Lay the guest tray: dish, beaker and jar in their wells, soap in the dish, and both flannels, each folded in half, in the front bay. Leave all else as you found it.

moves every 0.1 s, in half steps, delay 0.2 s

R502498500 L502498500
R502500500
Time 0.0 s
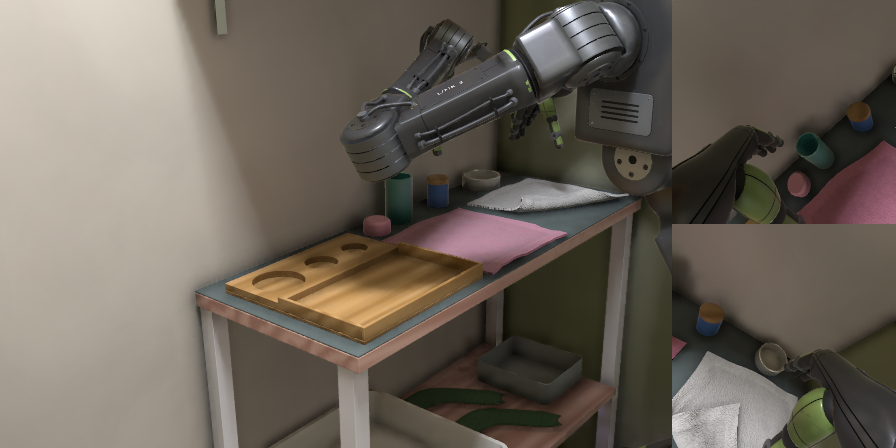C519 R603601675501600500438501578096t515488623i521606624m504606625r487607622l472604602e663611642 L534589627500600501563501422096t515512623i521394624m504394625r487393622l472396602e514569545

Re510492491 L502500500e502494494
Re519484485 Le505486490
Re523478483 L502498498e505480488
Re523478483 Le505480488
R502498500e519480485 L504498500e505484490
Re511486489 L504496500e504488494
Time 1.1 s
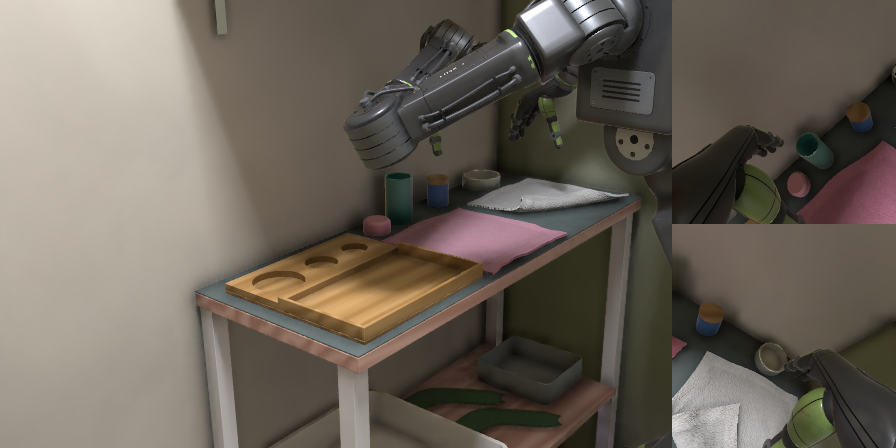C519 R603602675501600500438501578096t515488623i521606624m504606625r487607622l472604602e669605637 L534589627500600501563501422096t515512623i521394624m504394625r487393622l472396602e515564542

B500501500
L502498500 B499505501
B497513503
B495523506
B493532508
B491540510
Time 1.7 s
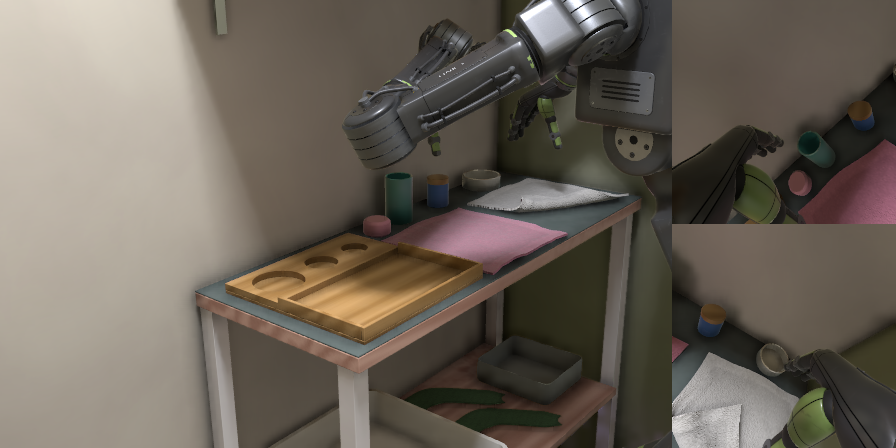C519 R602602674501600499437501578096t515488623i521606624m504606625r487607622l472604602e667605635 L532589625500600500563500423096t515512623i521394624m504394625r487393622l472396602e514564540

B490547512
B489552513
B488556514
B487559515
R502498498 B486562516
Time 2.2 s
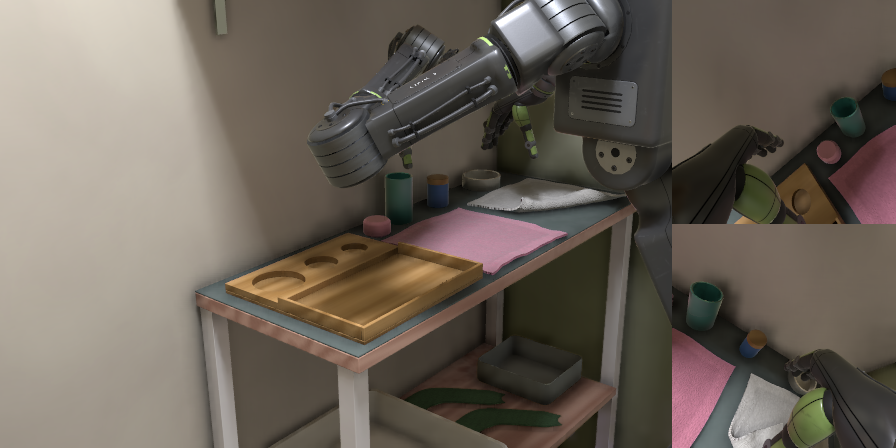C519 R581601651501600500434501575096t515488623i521606624m504606625r487607622l472604602e646605614 L514589600500600501567501425096t515512623i521394624m504394625r487393622l472396602e497564511

B486562515
B487561515
B487559515
B488556514
B489551512
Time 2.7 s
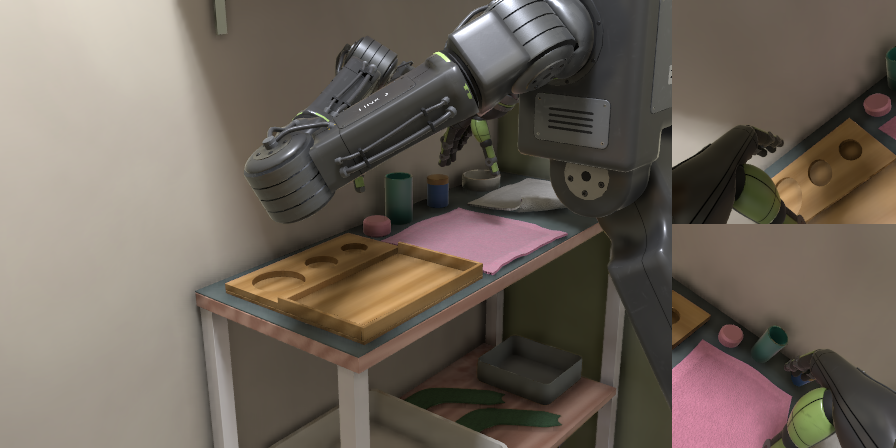C519 R556601621501600500430501571096t515488623i521606624m504606625r487607622l472604602e623605588 L491589566500600501571501429096t515512623i521394624m504394625r487393622l472396602e480564476

B490545511
B492538510
B494529508
B496520505
B497512503
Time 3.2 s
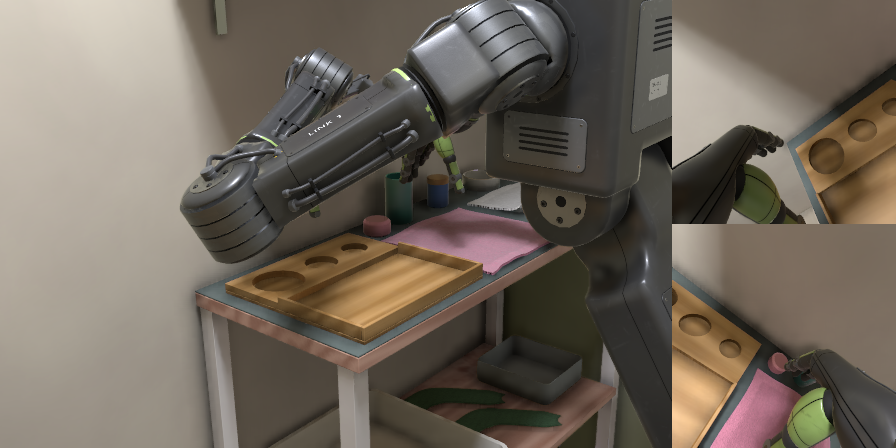C519 R538601597501600500427501568096t515488623i521606624m504606625r487607622l472604602e608605569 L476589539500600501574501433096t515512623i521394624m504394625r487393622l472396602e470564453

hold
hold
hold
hold
hold
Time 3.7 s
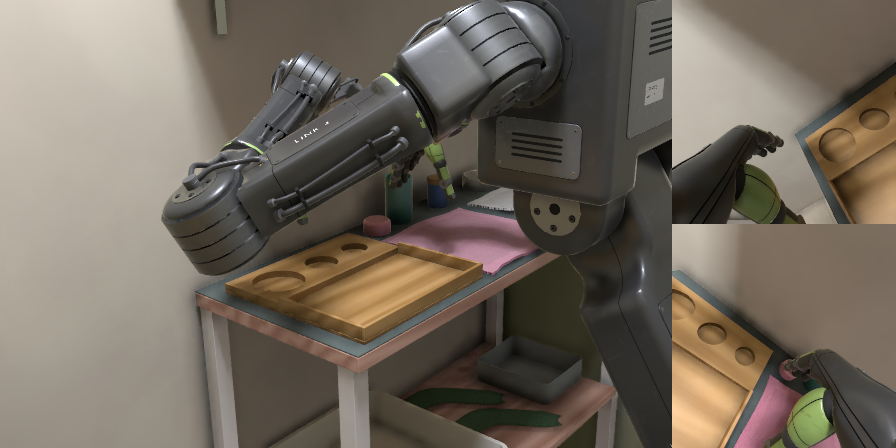C519 R535602594501600500426501567096t515488623i521606624m504606625r487607622l472604602e606605567 L474589536500600501574501433096t515512623i521394624m504394625r487393622l472396602e468564449

hold
hold
hold
hold
hold
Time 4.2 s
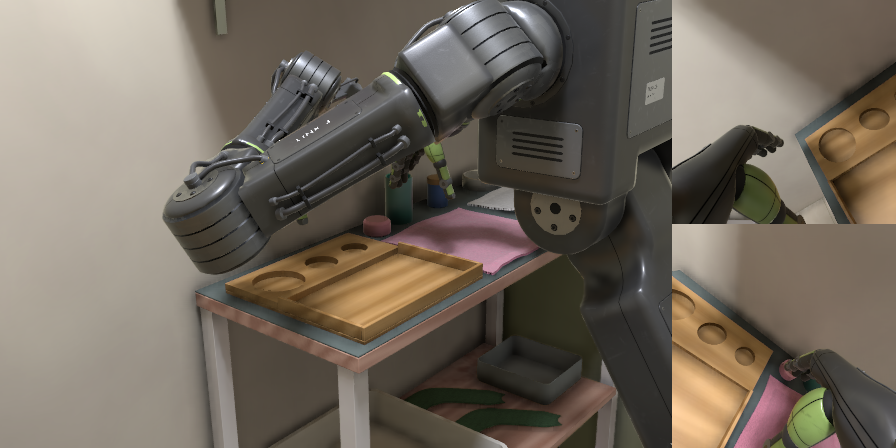C519 R535601593501600500426501567096t515488623i521606624m504606625r487607622l472604602e606605567 L473589535500600501574501433096t515512623i521394624m504394625r487393622l472396602e469564449

Ri501500500r500495501
Rm501500500r500472499l501485506
Ri502500500m502500500r501440477l505454502
Rr502441452l507437478
Rr505465447l506452454
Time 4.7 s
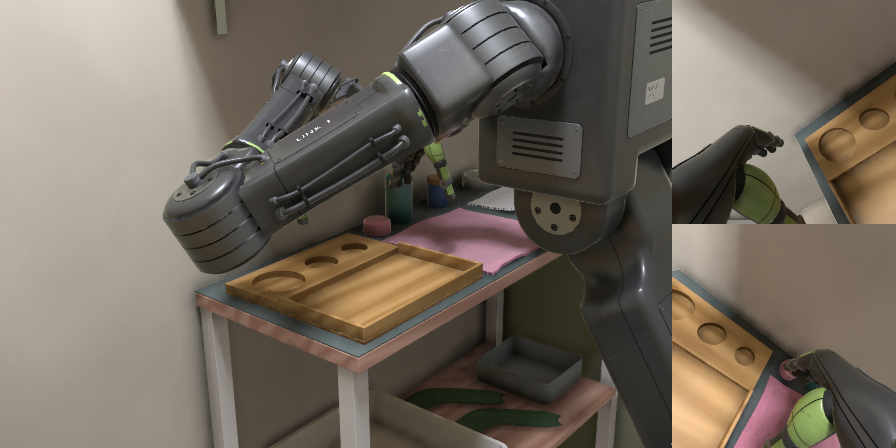C519 R535601594501600500426501567096t515488623i522605624m505606625r485575619l473586609e606605567 L474589535500600501574501433096t515512623i521394624m504394625r487393622l472396602e469564449

Rr503491467l504480457
Rr500499491
Rr500500498l501500496
R504498504500502500500t500501500i501499500m500499500r499501498l501501497
R511500517498506502500e515494521
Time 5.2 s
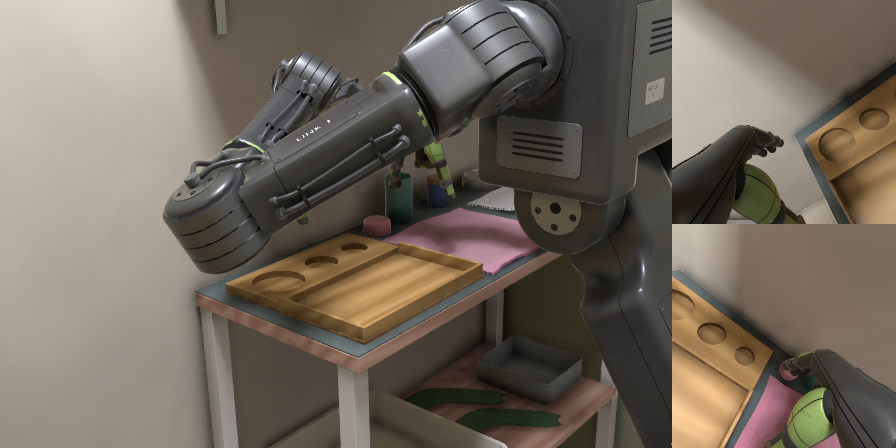C519 R535601594501600500426501567096t515488623i523606624m506606625r490539569l478538562e606605567 L474589535500600501574501433096t515512623i521394624m504394625r487393622l472396602e468564449

R520500535496512504500e528492533
R529500557496520506500e527494525
R536502572494526506500
R542502582494530508500
R545502588494532508500
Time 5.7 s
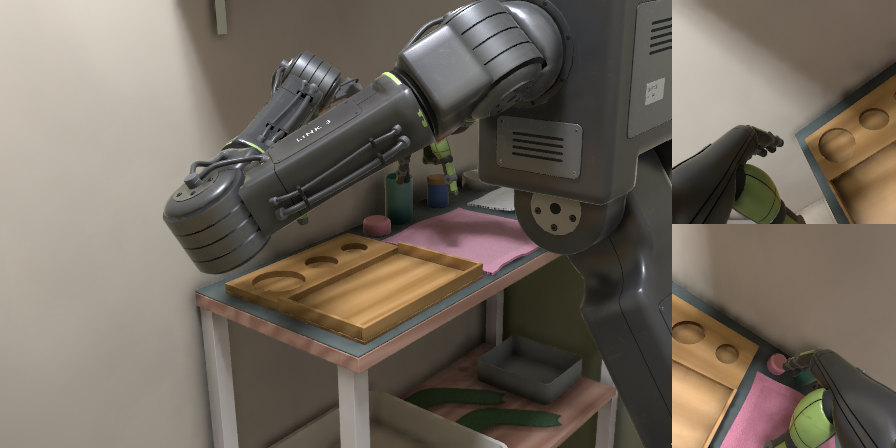C519 R540602605498600497436501577096t515489623i524604624m506606625r490540566l479539560e611603572 L474589535500600501574501433096t515512623i521394624m504394625r487393622l472396602e468564449

R547502590494534508500
R547502588495534510500
R545502588497532510500
R545504588497532510500
R545502590499534510500
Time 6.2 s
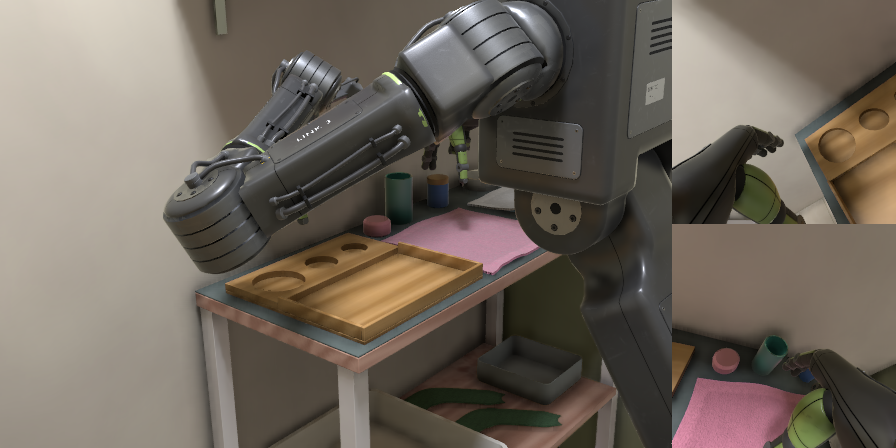C519 R551603626488599494460501592096t515489623i524604624m506606625r490540566l479539560e614603574 L474589535500600501574501433096t515512623i521394624m504394625r487393622l472396602e468564449

R545502590499534510500
R545502588499532510500
R547504586501532510500
R545502586501534510500
R545502588501534512500
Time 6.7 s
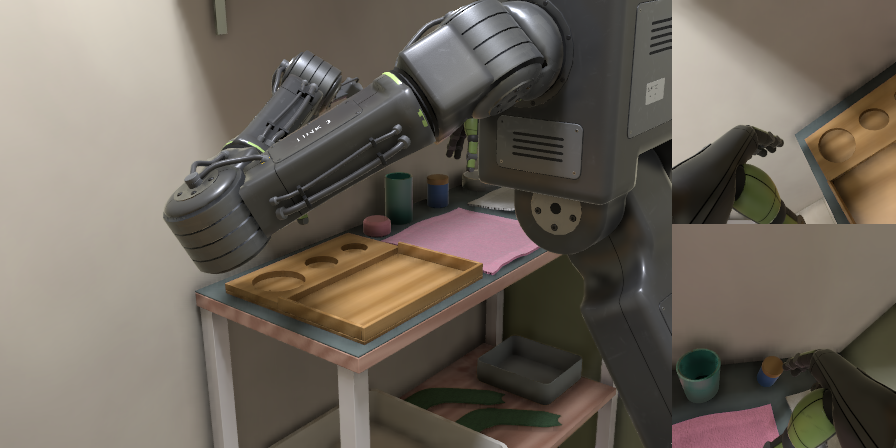C519 R563605653477597497492501600096t515489623i524605624m506606625r490540566l479539560e614600580 L474589536500600501574501433096t515512623i521394624m504394625r487393622l472396602e468564449

R545502586503532512500
R545502586503532510500
R545502586503534510500
R545502586505534510500
R543504586505534510500
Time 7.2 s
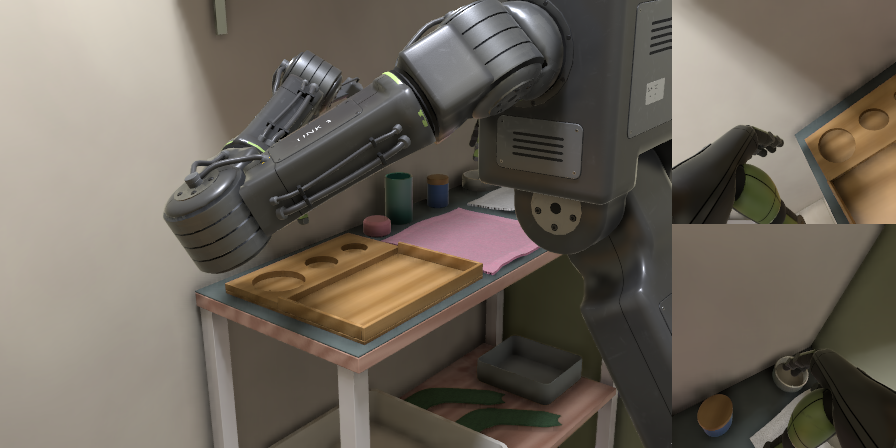C519 R575606677467594506522501597096t515489623i524605624m506606625r490540566l479539560e611596588 L474589536500600501574501433096t515512623i521394624m504394625r487393622l472396602e468564449

R534512582504530508500
R520528571504524506500
R505538554504516504500
R494536532504510502500
R489524515
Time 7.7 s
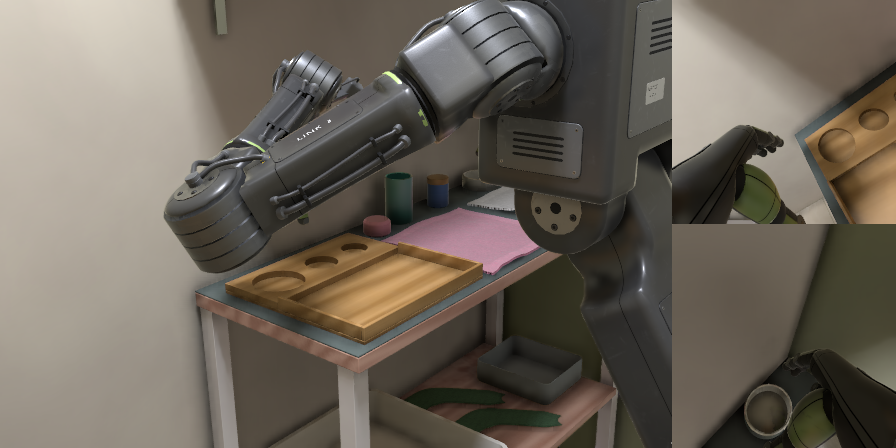C519 R582612698464592517545501589096t515489623i524605624m506606625r490540566l479539560e606589596 L474589536500600501574501433096t515512623i521394624m504394625r487393622l472396602e468564449

R492510500
hold
hold
hold
hold
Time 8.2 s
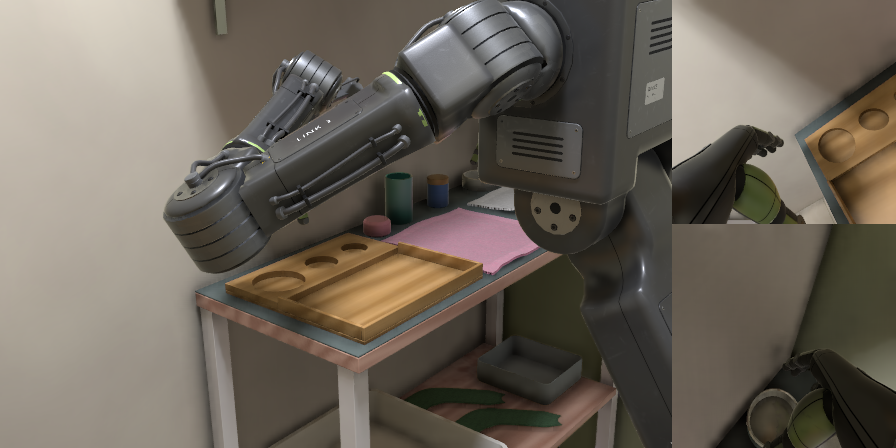C519 R581616700464591519546500589096t515489623i524605624m506605625r490540566l479539560e605589596 L474589536500600501574501433096t515512623i521394624m504394625r487393622l472396602e468564449

hold
R500496498
hold
hold
R502496496
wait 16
R500510500
R502526500
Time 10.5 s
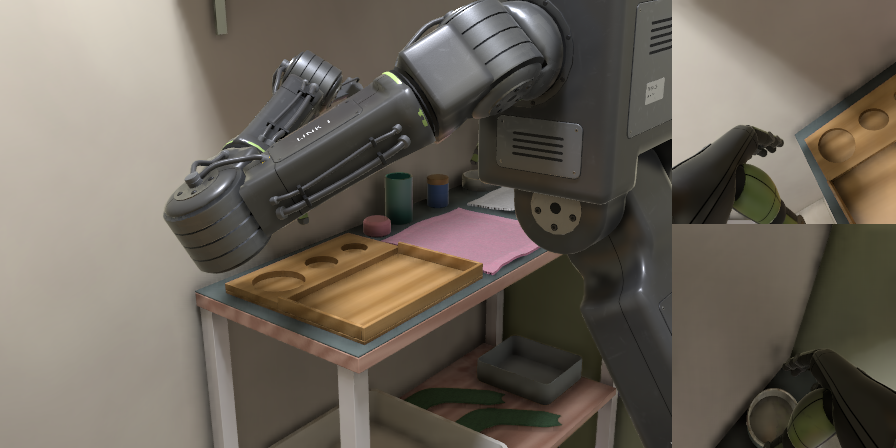C519 R581616700464591519546500589096t515489623i524605624m506605625r490540566l479539560e605589596 L474589536500600501574501433096t515512623i521394624m504394625r487393622l472396602e468564449

R502540498
R502544498
R502540498
R502530498
R500514498
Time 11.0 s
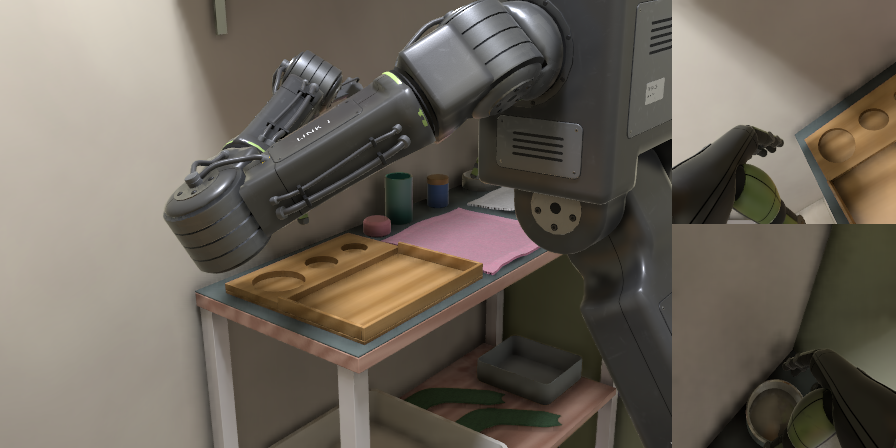C519 R581626700464591519546500589096t515489623i524605624m506605625r490540566l479539560e605590595 L474589536500600501574501433096t515512623i521394624m504394625r487393622l472396602e468564449

hold
hold
Rt500510501i500493501m500495500
Ri500491501
Rt500509501m500495500
Rt500507500i500494500m500495500
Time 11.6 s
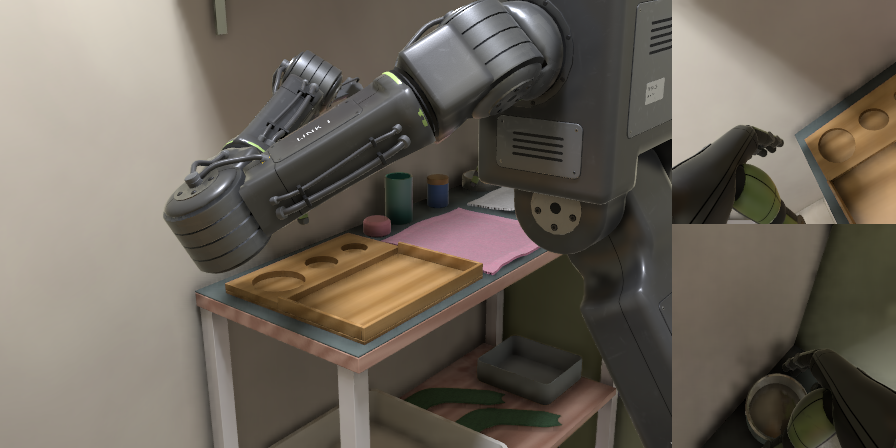C519 R581628700464591519546500589089t515496624i524599625m506602625r490540566l479539560e605591595 L474589536500600501574501433096t515512623i521394624m504394625r487393622l472396602e468564449

Rt500507500i500495500m500495500
Rt500501500i500498500m501495500
Ri500499500m501495500
Rm500495500
Rt500507501i499497501m500499500
Rt500517501i499492501m500496500r500500498l500500498
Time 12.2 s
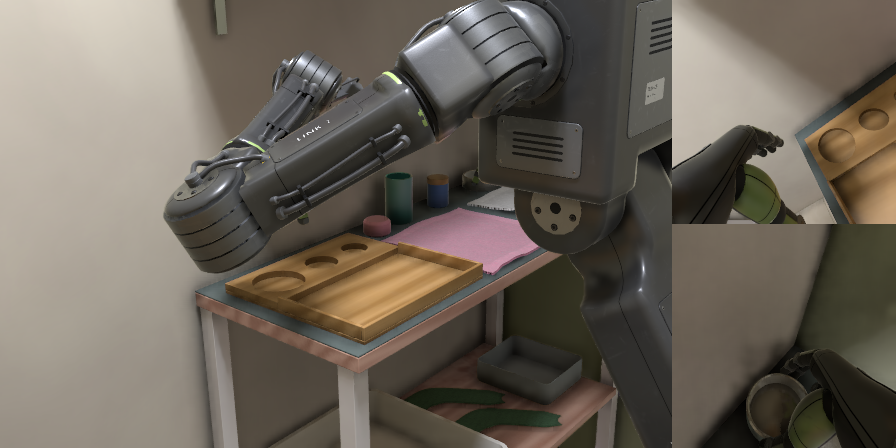C519 R581628700464591519546500589081t515499624i524595625m507595625r490540566l479539560e605591595 L474589536500600501574501433096t515512623i521394624m504394625r487393622l472396602e468564449

Rt501525500i499489501m500492500r500500497
Rt501526499i499487500m500489499l501500497
R502496498r500500497
R502482498t501524499r500500497l501501498
R504462496m500489500l500500498
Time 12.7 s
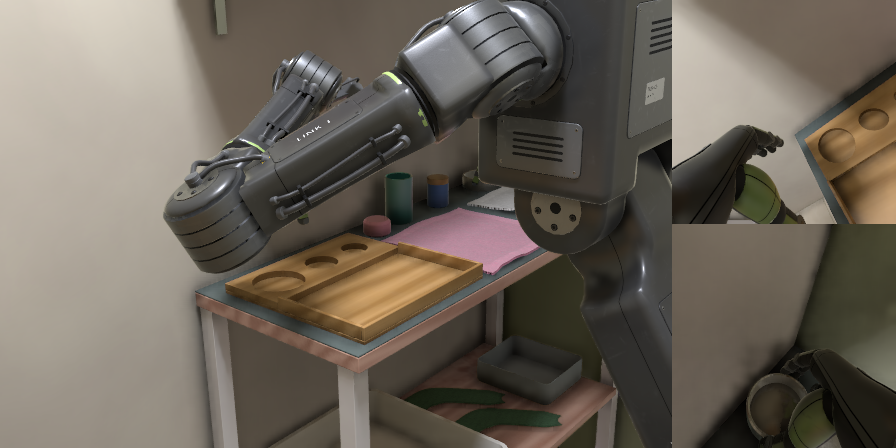C519 R581628700464591519546500589078t515502624i524594625m506595625r490540564l479539557e605591595 L474589536500600501574501433096t515512623i521394624m504394625r487393622l472396602e468564449

R506434494r500500497l500500498e510494507
R508412492
R509396489500498500500r500501497l500501498
R503398482498494500500
R482418461500484500500
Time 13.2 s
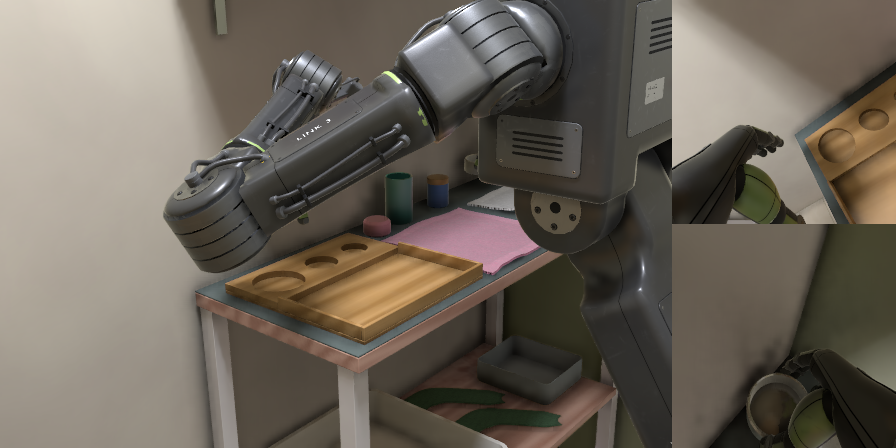C519 R582613699464591519546500589077t515502624i524594625m506595625r490540560l479540554e607589597 L474589536500600501574501433096t515512623i521394624m504394625r487393622l472396602e469564449

R459450436500472500500r500501498l500501498
R446476423500466500500
R442490421500464500500
R440498419500464500500r500501499
R440498421500464500500
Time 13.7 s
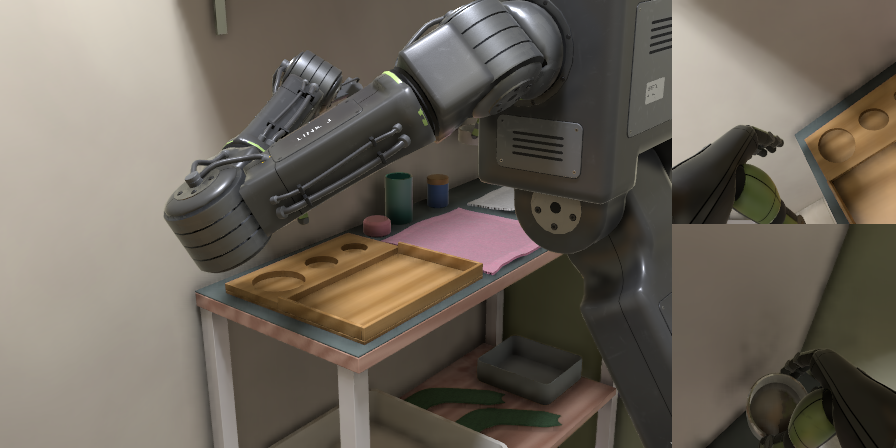C519 R573598685461591511527500596077t515502624i524594625m506595625r490542557l478542551e607592592 L474589536500600500574501433096t515512623i521394624m504394625r487393622l472396602e469564449

R438500419500462500500
R440498421500462502500
R440498421500462502500
R440496421500464500500
R440498421500464500500
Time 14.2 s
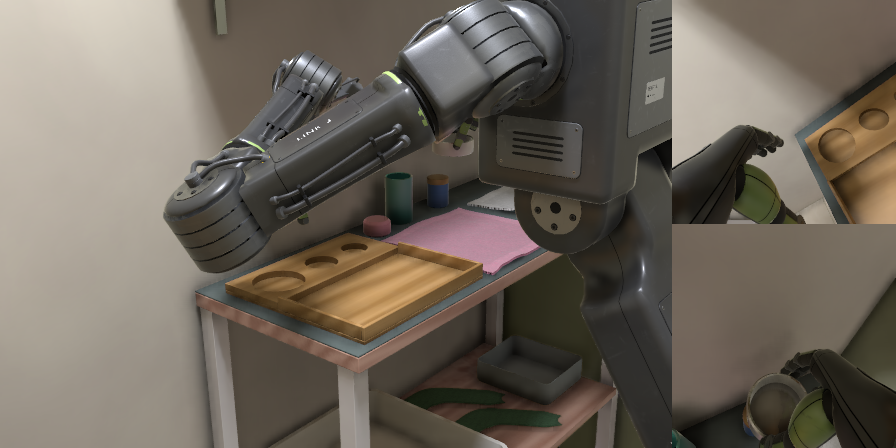C519 R557598664459591498493499600077t515502624i524594625m506595625r490542556l478542551e608597585 L474589536500600501574501433096t515512623i521394624m504394625r487393622l472396602e468564449

R440498421500462500500
R442498421498464500500
R440496421498464500500
R440496423500464500500
R440496423500464502500
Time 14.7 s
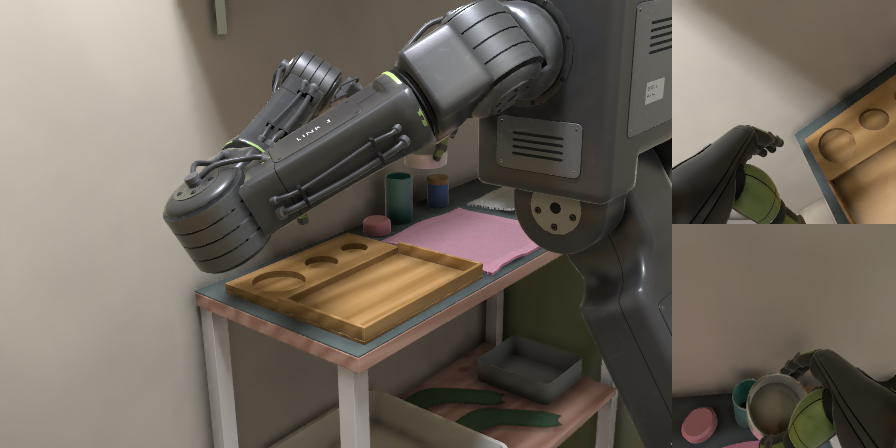C519 R540598642463591484460500592077t515502624i524594625m506595625r490542556l478542551e605600580 L474589536500600501574501433096t515512623i521394624m504394625r487393622l472396602e469564449

R440498421500464502500
R440496421500464500500e490496505
R440496421500464500500e497492516
R440498421500464500500
R440498423500464500500
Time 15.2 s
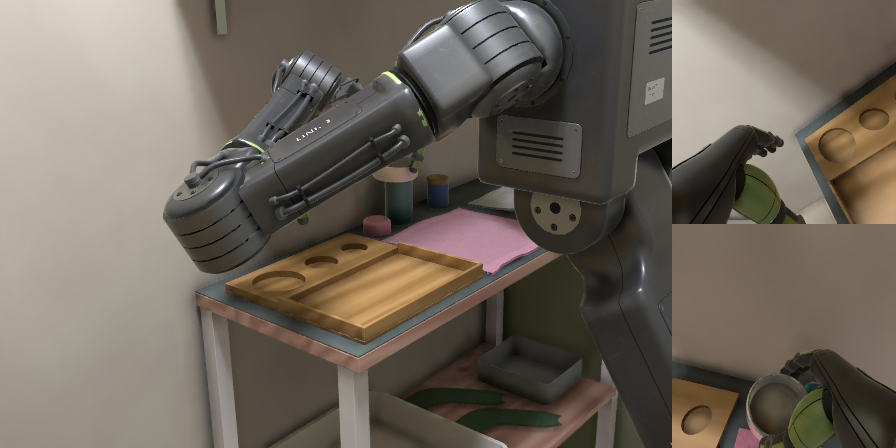C519 R523598621470591473432500574077t515502624i524594625m506595625r490542556l478542551e602599580 L474589535500600501574501433096t515512623i521394624m504394625r487393622l472396602e469564449

R440496421500464502500e477488517
R440496421500464502500e477486519
R442498423500464500500e469482520
R440496421500464500500e463478520
R442496423500464500500e461474522
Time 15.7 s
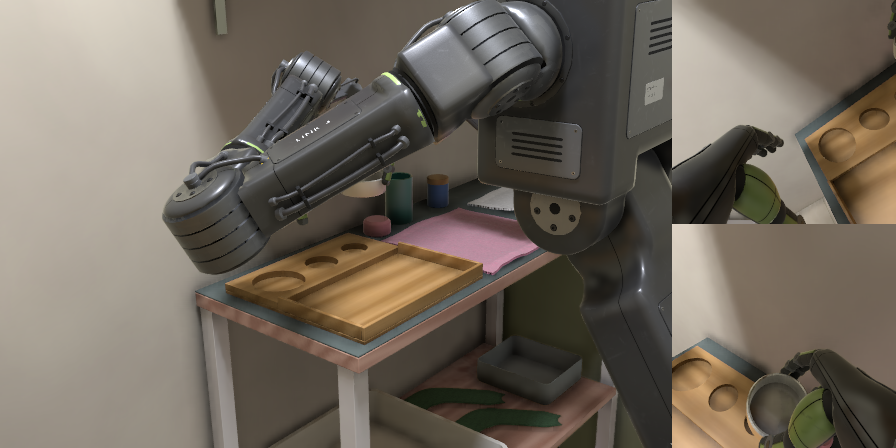C519 R507598599481591464411500546077t515502624i524594625m506595625r490542556l478542551e594596584 L474589535500600501574501433096t515512623i521394624m504394625r487393622l472396602e468564449

R440496421498464502500e457470522
R440496421498464502500e453464529
R440498419500464500500i500486501m499489499r499501499e450454535
R440498423500466500500e446446533
R442506429500468502500e443446521
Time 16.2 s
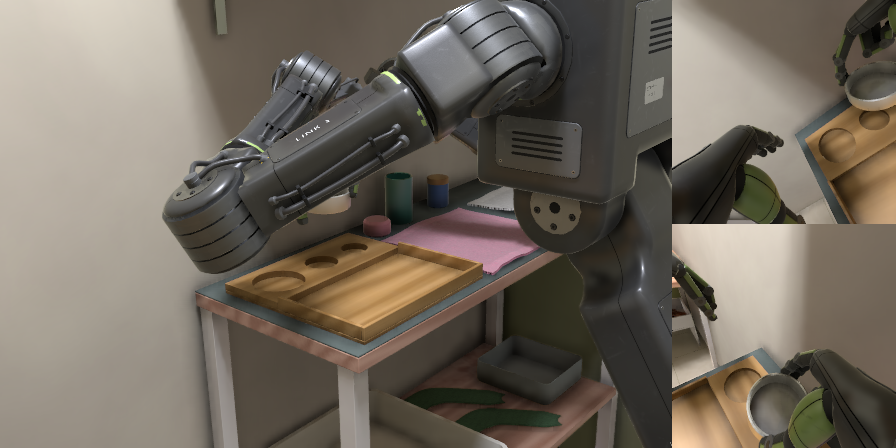C519 R490598577494591460401500514077t515502624i524594625m506595625r490542556l478542551e582587591 L474589535500600501574501433096t515512623i521394624m504394625r487393622l472396602e468564449

R447518439500470502500e444462499
R460536460498480502500
R475550481498490502500
R486558497500496500500
R492560504
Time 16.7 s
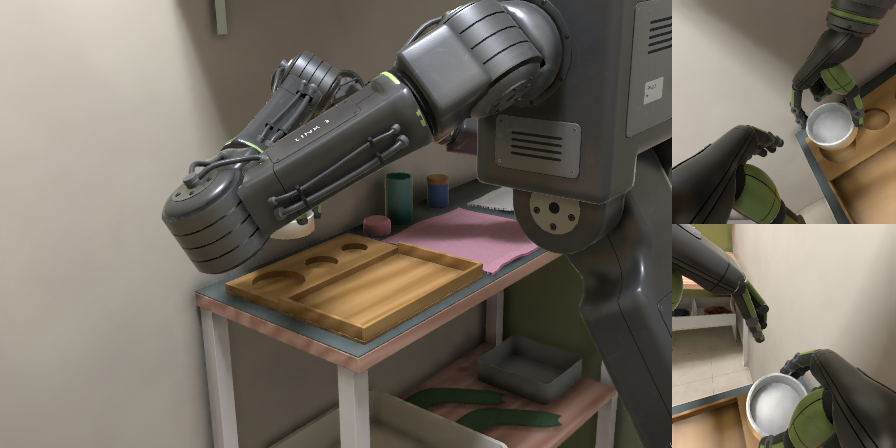C519 R476604562505591459401500488077t514502624i524594625m506595625r489543556l478542551e571580590 L473589535500600501574501433096t515512623i521394624m504394625r487393622l472396602e469564449

R496552508
R498538506500500502500
R498518502
hold
hold
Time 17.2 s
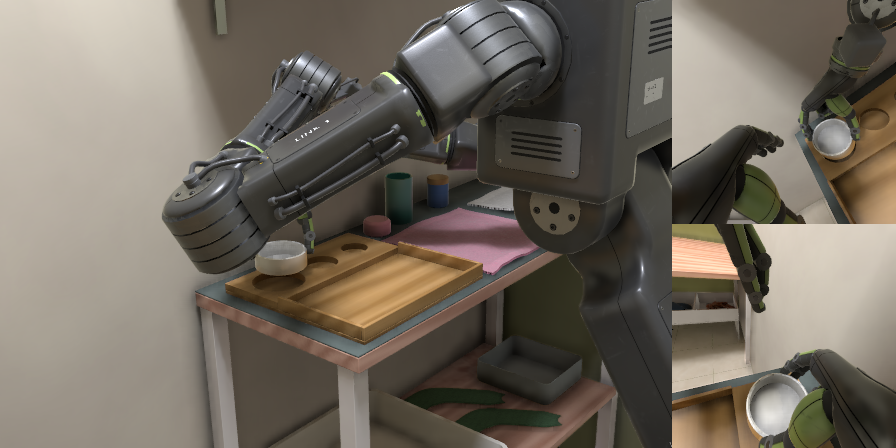C519 R474617563506591460401500486077t514502624i524594625m506595625r489543556l478542551e570582587 L474589535500600501574501433096t515512623i521394624m504394625r487393622l472396602e469564449

R504496502
hold
hold
R504496502
R506496502
hold
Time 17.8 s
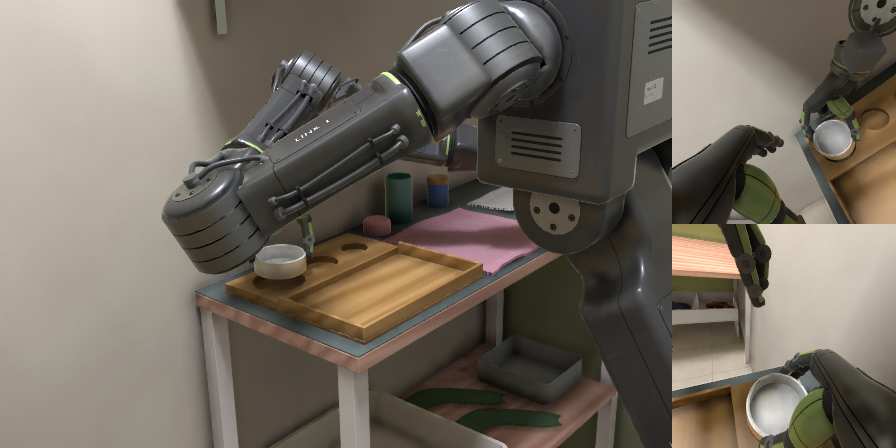C519 R474618563505591460401500487077t514502624i524594625m506595625r489543556l478542551e570582587 L474589535500600501574501433096t515512623i521394624m504394625r487393622l472396602e469564449

hold
hold
R496508502496500500500
R492520502492500498500
R494526502
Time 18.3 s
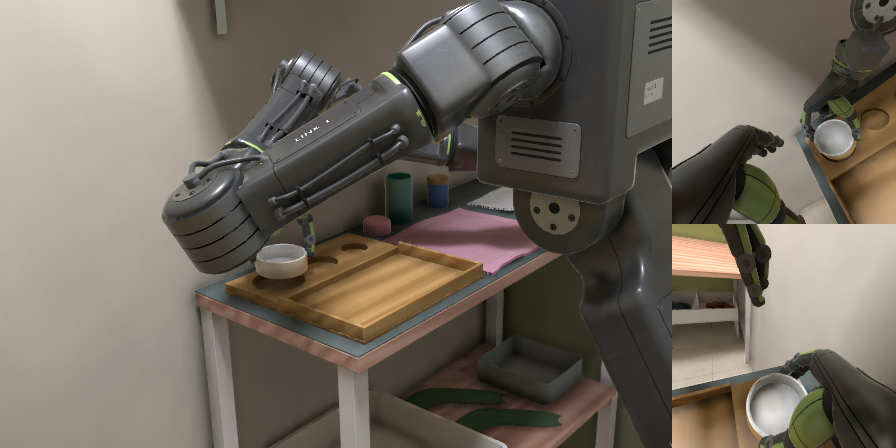C519 R474619563505591459401500487077t514502624i524594625m506595625r489543556l478542551e570582587 L474589535500600501574501433096t515512623i521394624m504394625r487393622l472396602e469564449

R498522500496500500500
R502520500
R502518500
R502510500
hold
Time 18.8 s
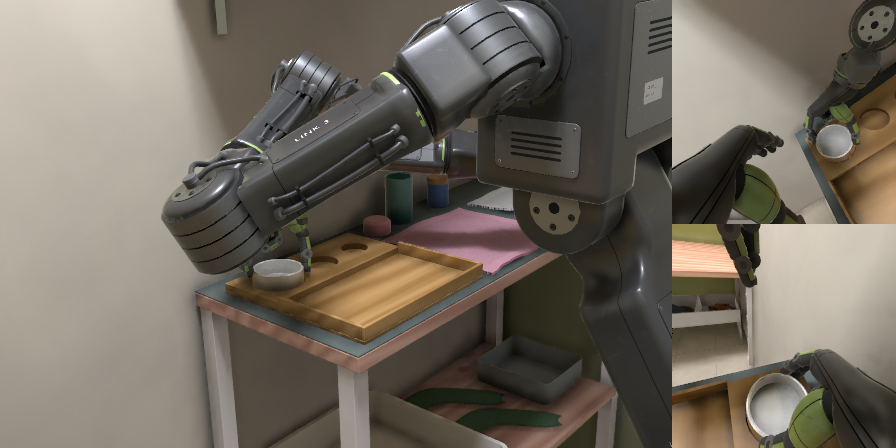C519 R473626563506589455401500486077t514502624i524594625m506595625r489543556l478542551e569583584 L474589535500600501574501433096t515512623i521394624m504394625r487393622l472396602e469564449

hold
Rt501512500i499493500m500495500
Rt500501500i500500501m500500501
Rt500498500i500502500m500502500
Rt500496500i500504500m500504500
Rt500492500i500506500m500507500r500499502l500499501
Rm500505500r501497503l500500503
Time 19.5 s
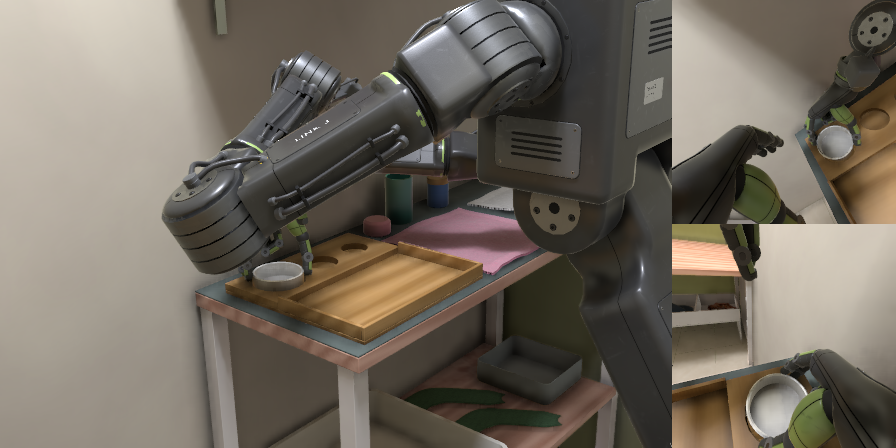C519 R473626563506589456401500487083t515499624i524596625m506597625r489543556l478542551e568583584 L473589535500600501574501433096t515512623i521394624m504394625r487393622l472396602e469564449

Rt500497500i500502500m500502500r500498506l500499503
Rm500499500r500499504l501498506
R504490500
R506476498r500500502l500500503
R514460499504498500500r500500502l500500502
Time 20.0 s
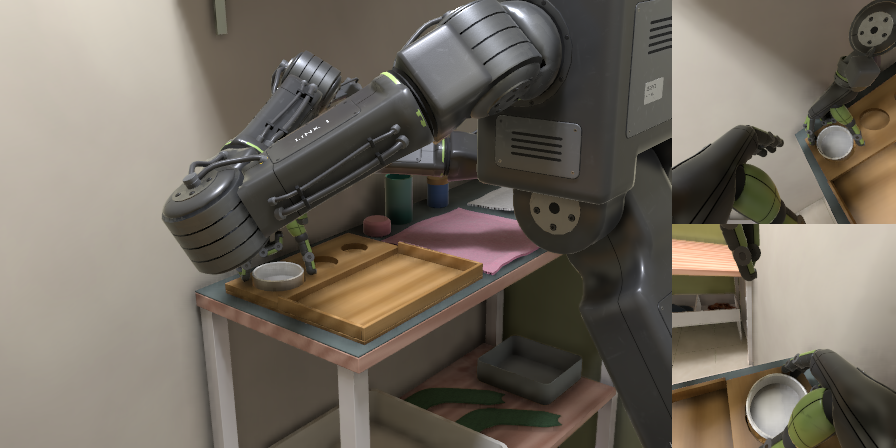C519 R473626563506589455401500487092t514493624i524601625m506601625r490541561l478539557e569583584 L474589535500600501574501433096t515512623i521394624m504394625r487393622l472396602e469564449

R526448501510492501500r500500502
R541448512516486503500r500500502
R556458529520482505500r500500502l501500501
R563468549522480505500t501511500i500488500m500488500r500500502
R564472567522478507500t501506501i500497501m500498500l501500500
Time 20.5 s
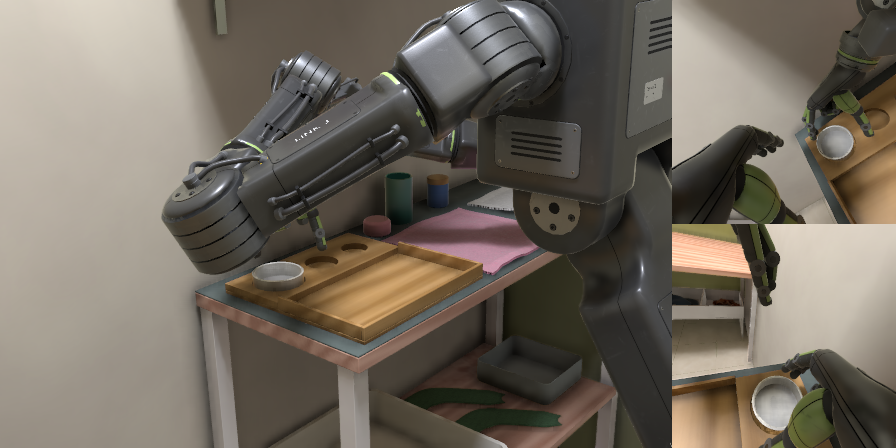C519 R481614566507594467402500478092t514493624i524601625m506601625r490540564l478539559e575582591 L474589535500600501574501433096t515512623i521394624m504394625r487393622l472396602e469564449

R562474577522478507500t500504500i500497500m500497500r500500501
R562476579520480507500t500503500i500497500m500495500
R560476577520482507500t500503499i500498499m500496499
R560474581521482509500t500503500i500497500m500495500
R562476581519480509500i500501500m500499500
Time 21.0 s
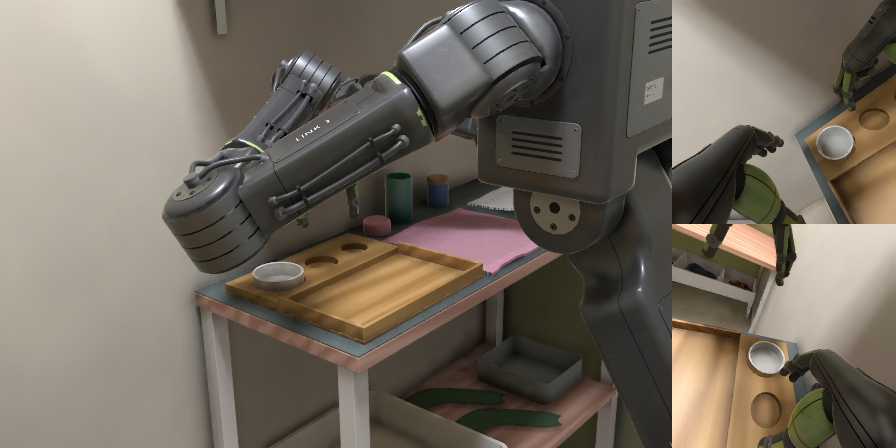C519 R497608587505599488408500460074t515502625i524592626m506591625r490540566l479539559e588577603 L474589535500600501574501433096t515512623i521394624m504394625r487393622l472396602e469564449

R562476581519480511500t500509500i499495500m500494500r500500499l500500499
R562476579519482511500t500502500i500497500m500499500r500500501l500500501
R562478579519482511500t500506500m500497500r500500499l500500499
R560478579519482511500t500497500m500502500r500500501l500500501
R560478581519482513500
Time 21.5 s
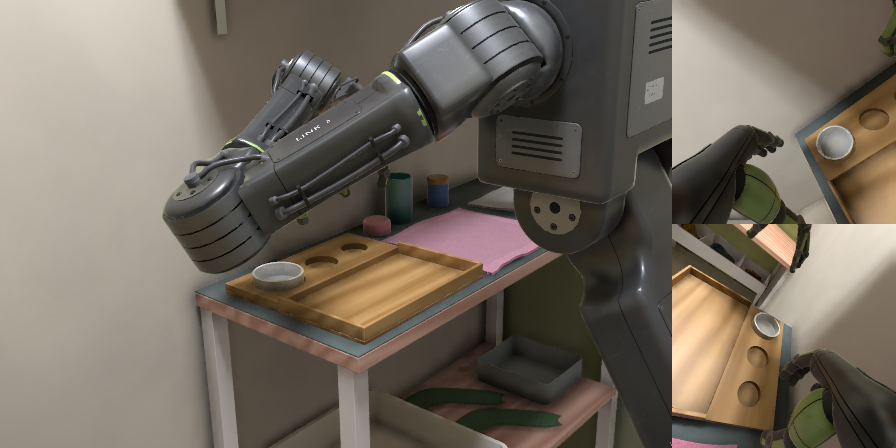C519 R513602609495600506417500444066t515508625i524589626m506588625r490540566l479539559e605572612 L474589535500600501574501433096t515512623i521394624m504394625r487393622l472396602e469564449

R562478581517480513500
R562478581517480513500
R552484579515484513500
R540496580511488509500e523480509
R526504571506492506500
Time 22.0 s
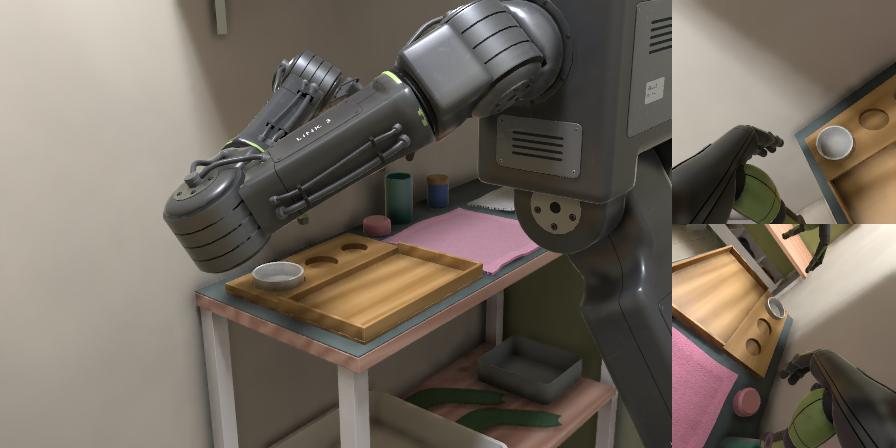C519 R528597632481596519428499431069t515505625i524589626m506589625r490540566l478539560e619566615 L474589536500600501574501433096t515512623i521394624m504394625r487393622l472396602e469564449

R511506550
R501506526
R498500508502500500500
R500498500
hold
